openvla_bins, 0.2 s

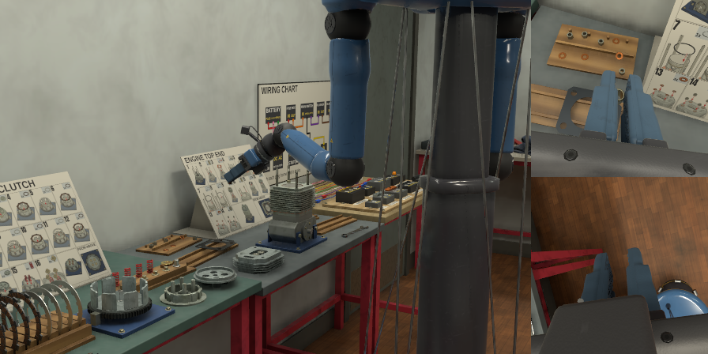R 731 -74 2162, 16 76 63, 80 27 -53, 17. L -109 -1 2090, -76 55 35, 37 -8 93, 11. Base. Camera 1349, 0 -99 -17

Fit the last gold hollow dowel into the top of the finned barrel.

128 128 128 128 128 128 47 164 110 123 128 128 128 0 128 128 128
